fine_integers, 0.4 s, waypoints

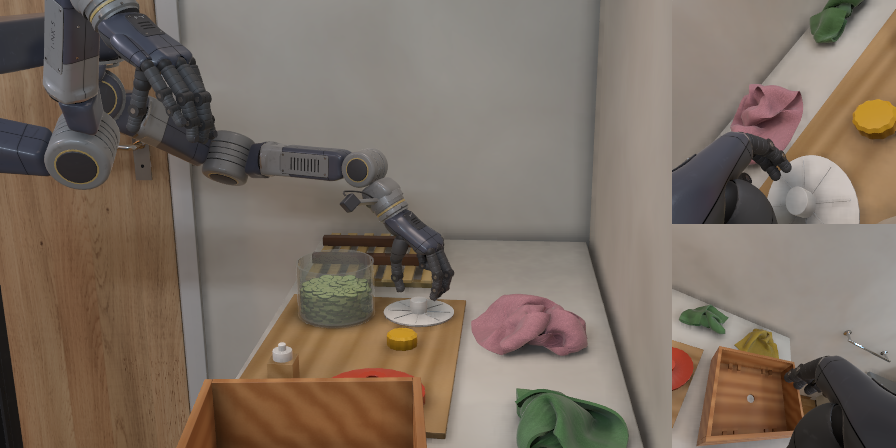R 563 -111 445, 0 0 -100, 100 0 0, 96, tips 15 -12 123, 21 106 124, 4 106 125, -13 107 122, -28 104 102. L 608 446 59, 0 0 -100, -100 0 0, 55, tips 15 -12 124, 24 -82 125, 6 -82 125, -10 -40 66, -21 -39 60. Base. Camera 1324 -930 639, -52 81 -28, 85 53 -3
56324,-11093,44484,-22206,-22219,56,9600,1496,-1202,12307,2111,10563,12425,395,10632,12533,-1254,10667,12163,-2813,10436,10223,60766,44563,5917,22193,-22186,7,5508,1490,-1162,12445,2387,-8178,12539,610,-8163,12539,-1022,-4043,6589,-2124,-3946,5973,0,0,0

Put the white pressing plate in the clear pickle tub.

56333,-11081,44490,-22214,-22226,62,9600,1492,-1200,12307,2112,10562,12425,393,10631,12533,-1256,10666,12164,-2815,10434,10224,60723,44478,5811,22191,-22185,20,5233,1494,-1455,12445,2386,-7887,12539,608,-7859,12540,-1032,-4058,6622,-2094,-3946,5977,2,5,-3
